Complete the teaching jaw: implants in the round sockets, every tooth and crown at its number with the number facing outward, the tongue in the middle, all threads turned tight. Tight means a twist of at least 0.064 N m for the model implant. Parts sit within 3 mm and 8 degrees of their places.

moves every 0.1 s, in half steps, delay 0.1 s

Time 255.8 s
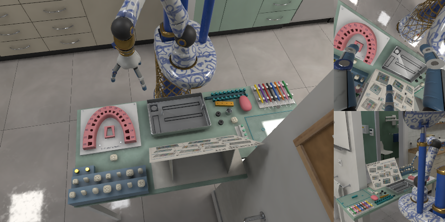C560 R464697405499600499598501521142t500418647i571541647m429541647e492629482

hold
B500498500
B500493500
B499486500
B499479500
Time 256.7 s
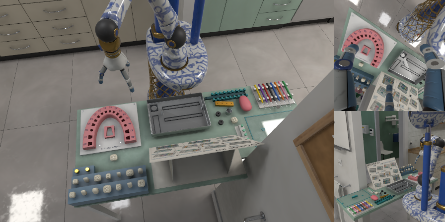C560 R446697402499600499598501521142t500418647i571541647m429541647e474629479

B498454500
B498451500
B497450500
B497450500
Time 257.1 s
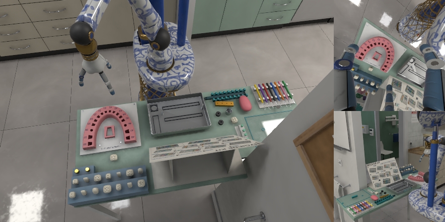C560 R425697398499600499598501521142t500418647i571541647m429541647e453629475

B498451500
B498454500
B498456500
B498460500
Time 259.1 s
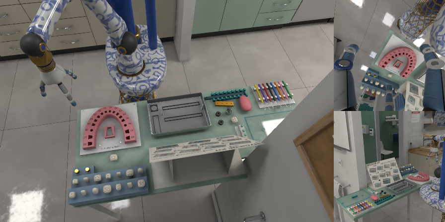C560 R396701384500600496599500516142t500418647i571541647m429541647e417630464

R557538422483522497500
R561540417482524496500
R563542416481524494500
R563542416478524493500
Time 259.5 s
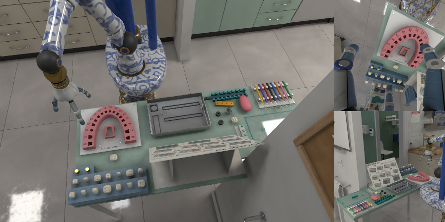C560 R409710366502599484600498499142t500418647i571541647m429541647e416631455

R563542416478526491500e504506455
R563542416478526491500e504508451
R562542415479524490500e501512445
R560542416481522489500
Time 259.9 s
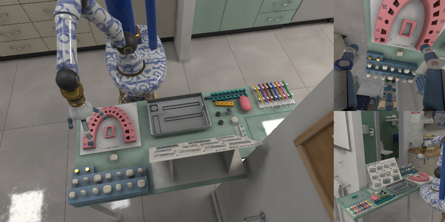C560 R424720347505595470598489481142t500418647i571541647m429541647e416633443

R560542420481520489500
R549548437485516492500
R533550459488512495500
R514544479492508497500
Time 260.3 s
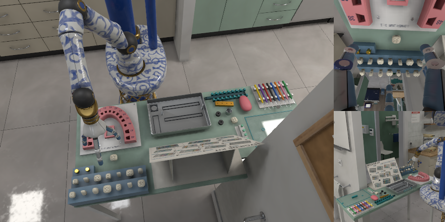C560 R435730333506591460594481471142t500418647i571541647m429541647e417638430

R504536494495504498500
R499522498
R500510500
R500504500
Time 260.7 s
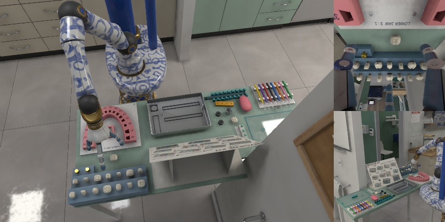C560 R435736332507590458593479470142t500418647i571541647m429541647e417639428

hold
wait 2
Rt500502500i495497501m504497501
Rt500518505i480489506m520489506
Rt500530508i480488506m520488506
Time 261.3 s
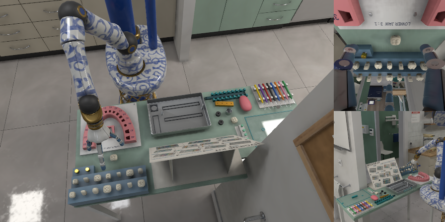C560 R435736332507590458593479470142t500420647i568539647m432539647e417639428

Rt500530506i480488504m521488504
Rt500529503i479488502m521488502
Rt500519500i479488500m521488500
Rt500514498i480488498m520488498
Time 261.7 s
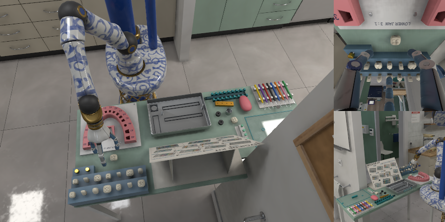C560 R435736332506590457593479470077t500457655i542524653m458524653e417639428

Rt500510497i484491497m516491497
Rt500511495i489494496m511494496
Rt500512494i492495496m508495496
Ri494497496m506497496
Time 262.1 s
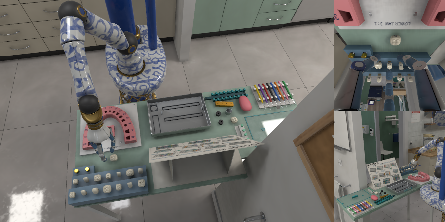C560 R435736332506590457593479470038t500472650i523513650m477513650e417639428

Ri496498498
R498500501502502499500t500502499i497499499m503499499
R490500494505508497500
R479500486508516494500t500501500i499499500m501499500
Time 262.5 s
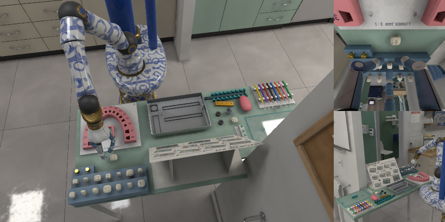C560 R435736332506591458592479468026t500479647i518511647m482511647e416640427

R471500479513526491500
R464498473520536490500e476536463
R459498467526548489500e468554451
R453500465530558489500e478562439
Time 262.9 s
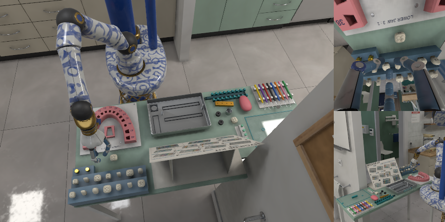C560 R428736327504595469581478445024t500480647i517510647m483510647e411648419

R452502464531562491500e488568432
R454506463529562496500e494578427
R462518470525554501500e500580435
R472530481519544502500e504570446
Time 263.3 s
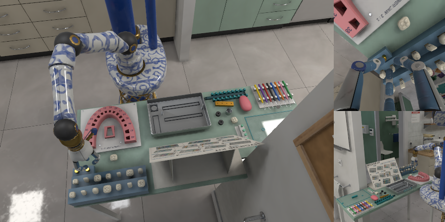C560 R417737320501600491545491411024t500480647i517510647m483510647e410664404

R486534489513530503500e502554465
R495532494508516503500e503534480
R499522498503506501500e500516491
R500510500
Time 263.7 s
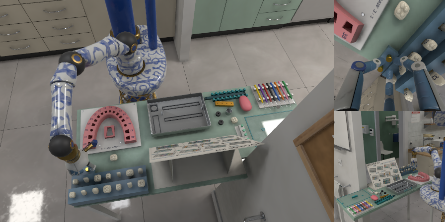C560 R414744318499600500527500404024t500480647i517510647m483510647e410673399

hold
R500500500
hold
R500500500
hold
R500506500
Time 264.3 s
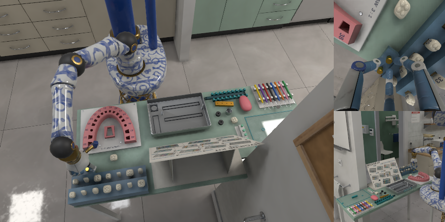C560 R414745318499600500527500404024t500480647i517510647m483510647e410673399

R501514502500502500500
R501520502
R501520502
R500514500
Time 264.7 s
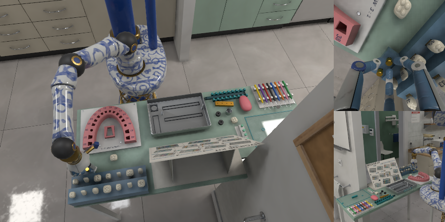C560 R415748318499600500526500403024t500480647i517510647m483510647e409674399

R498508501
R500504500
hold
hold
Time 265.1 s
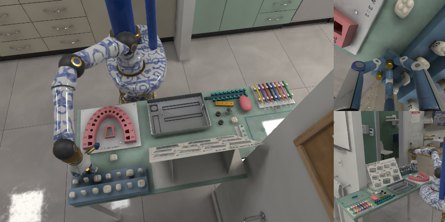C560 R414750318499600500526500403024t500480647i517510647m483510647e409675399

hold
Rt500505500i495497500m504498500
hold
Rt500505500i495497500m504498500
Rt500505500i495497500m504497500
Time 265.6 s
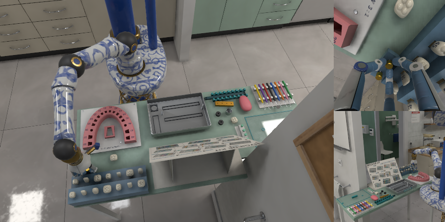C560 R414750318499600500526500403016t500484647i513508647m485509647e409675399

Rt500501499i498499499m502499499
Rt500504497i494497496m506496496
Rt500508496i490494494m510494494
Rt500510495i488493493m512493493
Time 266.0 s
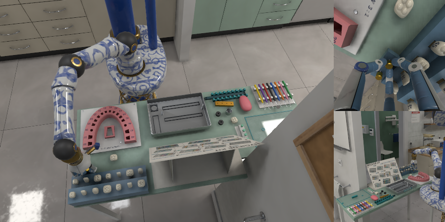C560 R414750318499600500526500403014t500485646i512507646m486508646e409675399

R500496500t500509496m511494494
R500488500
R500480500
R498474501
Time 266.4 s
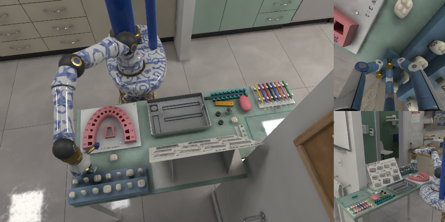C560 R414748318499600500526500403013t500486646i512507646m487508646e410674399

R500466500
R501460502500498500500
R507452510500484500500
R517448525500462500500
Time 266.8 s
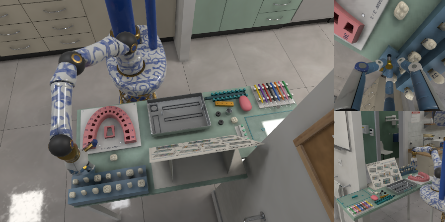C560 R415739319499600499531500405013t500486646i512507646m487508646e410670400

R533456546502438499500
R546476569502418499500
R554490580502404499500
R555492582502400499500e476462555
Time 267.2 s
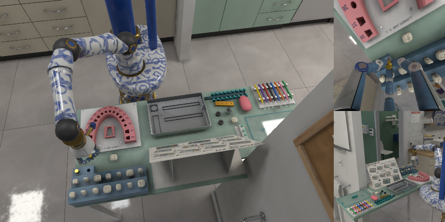C560 R424733332499600499579500438013t500486646i512507646m487508646e405660411

R552494577502400499500
R551494573502400499500
R550494571504402498500
R551494573504402498500
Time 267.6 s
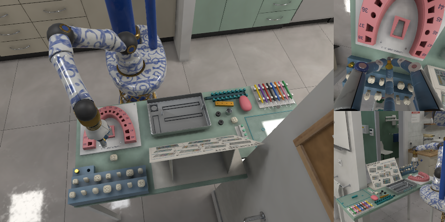C560 R435731349499600499600501509013t500486646i512507646m487508646e400655421

R552494577502400499500
R554494580502400499500
R551504575504408498500
R544522565504422498500
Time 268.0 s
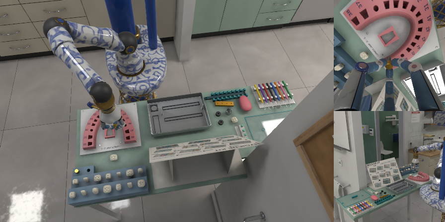C560 R447731366499600498567502574013t500486646i512507646m487508646e395656428

R530534545502444499500
R515536521502470499500
R505530504502488499500
R500518500
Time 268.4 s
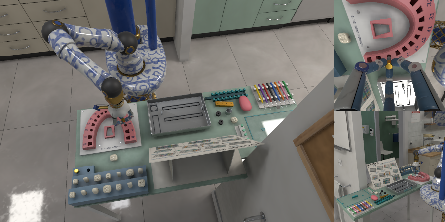C560 R451738372499600499544501590013t500486646i512507646m487508646e393659427

R500508500
R500504500
hold
hold
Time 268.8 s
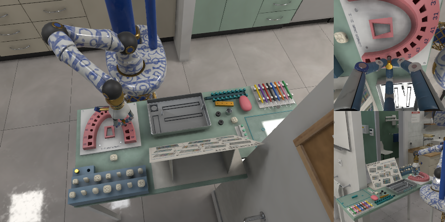C560 R451740372499600499544501590013t500486646i512507646m487508646e392660426

hold
R500500500502500499500
R501504497504500498500
R503506496
R502508499
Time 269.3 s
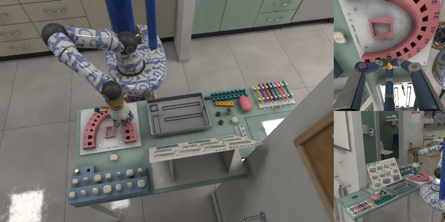C560 R451741371500600501544499590013t500486646i512507646m487508646e392661425

R500510500
R500510500
R500510500
R500512500
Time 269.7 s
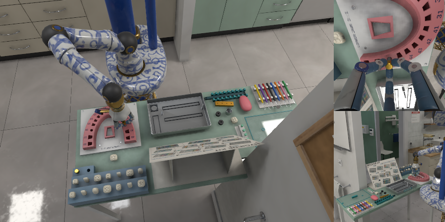C560 R451743371500600501544499590013t500486646i512507646m487508646e392662424

R500512500
R500510500
R500510500i489493494m510493494
R500508500
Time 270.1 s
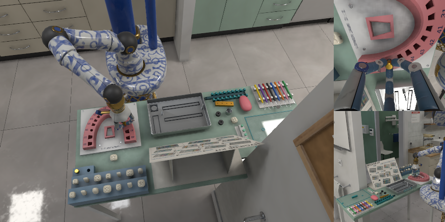C560 R451745372500600501544499590013t500486646i512507646m487508646e392662423

hold
hold
R499500498501532502500e504494500
R499500498501566502500
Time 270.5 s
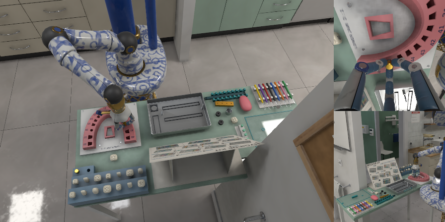C560 R451746372500600501553499585013t500486646i512507646m487508646e393662423

R500500500498590501500
R500500500498608501500
R500500500499616503500
R499500498499616503500
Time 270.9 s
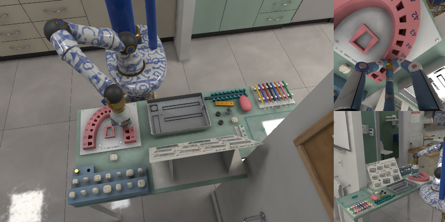C560 R451746372500600500597500525013t500486646i512506646m487508646e399653426

R499500498498618501500
R500500500498618501500
R500500500498616501500m509491495
R499500498497616499500
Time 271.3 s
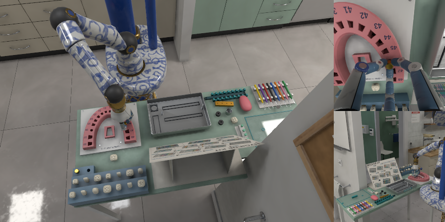C560 R451746372499600499580500440013t500486646i513506646m487508646e409643429

R499500498499616498500
R500500500500616500500i487495493
R497500499500616500500
R498500501500616500500
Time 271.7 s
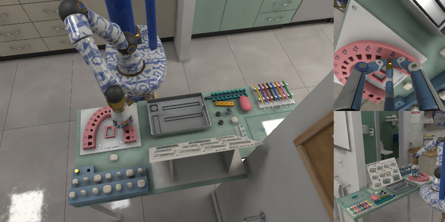C560 R451746372500600499504499400013t500485646i513506646m487508646e419636431

R498500501500616500500
R498500501500616500500
R498498501500616500500
R498498501500616500500e514494502
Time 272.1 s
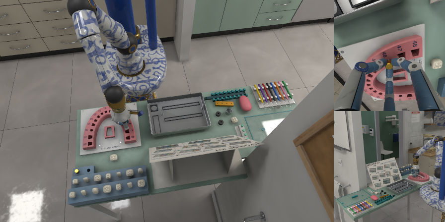C560 R451746372500600499425500434013t500485646i513506646m487508646e428633431

R498498501500616500500e500498500
R498498501500618500500e502498499
R500498500499616503500e507498501
R501498502498616501500
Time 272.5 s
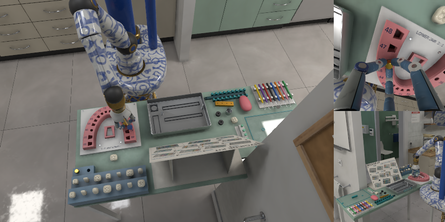C560 R451746372499600499401500517013t500485646i512506646m487507646e428632431

R501498502500616500500
R500498500500608500500i487496494m509492495
R500498500500566500500
hold
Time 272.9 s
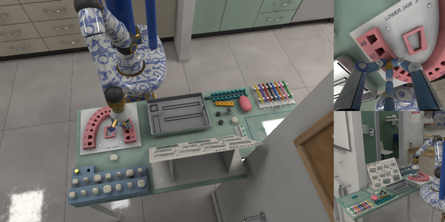C560 R451746372500600499438500578013t500485646i512506646m487507646e433631432

hold
hold
R500498500500498500500t500505498i494497497m505496497
R500498500500492500500t500499500i500499500m501500500
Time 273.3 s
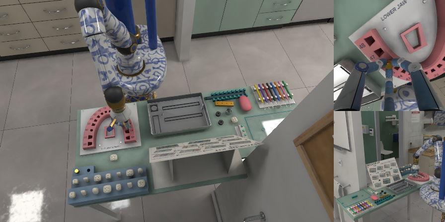C560 R451746372500600499438500579013t500485646i512507646m486507647e433631432

R501498502500468500500i501500500m499500500
R501500502500442500500t500498500i501501500m499501500
R500502500500414500500t500498500i501501500m498501500
R500500500500394500500t500497500i502501500m497502500
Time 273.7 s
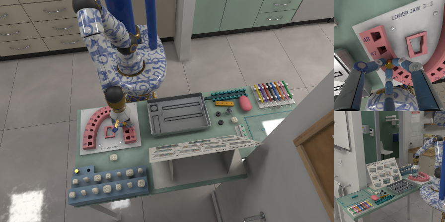C560 R451746372500600499411500546018t500483647i514508647m485508647e429632431

R500500500500386500500t500495500i506503499m496503500
R500500500500384500500
R500500500500384500500i504502500
R502500499500384500500
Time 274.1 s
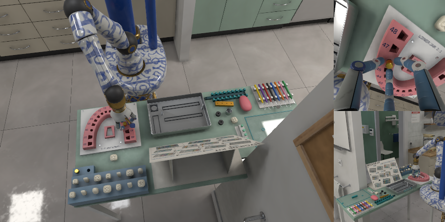C560 R451746372500600499408499461028t500478647i519511646m481511647e420636431

R502500499502384499500
R500500500502384499500
R500500500500386500500
R500500500500384500500
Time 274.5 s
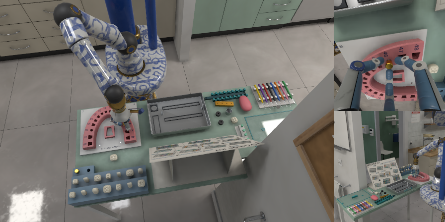C560 R451746372500600499472499404029t500478647i520511647m481511647e409643429

R500500500500384500500
R500500500500384500500
R501500502500386500500
R500502500500386500500
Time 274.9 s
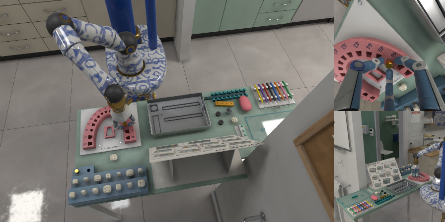C560 R451746372500600499557499418029t500478647i520511647m481511647e399652426

R500502500501384502500
R500500500501386502500
R503500501500384500500
R500500500500384500500
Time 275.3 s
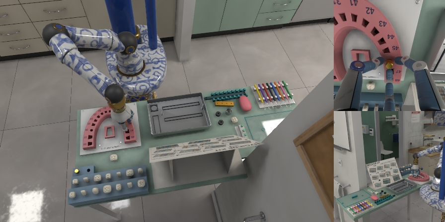C560 R452746372500600499600500492029t500478647i520511647m481511647e392662424

R500500500500384500500e476548488
R502500499500386500500
R500500500500386500500
R500500500500392500500e486538489
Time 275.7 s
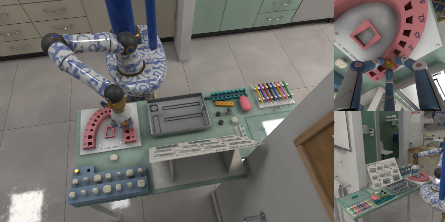C560 R452746372500600500569500572029t500478647i520511647m481511647e388671421

R500500500498432501500
hold
hold
R500500500500500500500
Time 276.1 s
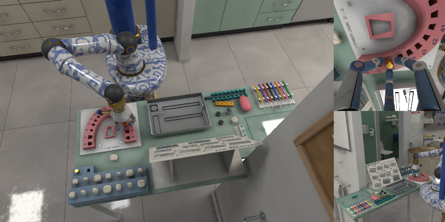C560 R452746372500600499545501590029t500478647i520511647m481511647e387674421

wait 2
Rt500503500i497498500m503498500
R500498500500502500500t500505500i495497500m505497500
R500498500500506500500t500505500
R500500500500510500500t500505500i495497500m505497500
R500500500500530500500t500505500i495497500m505497500
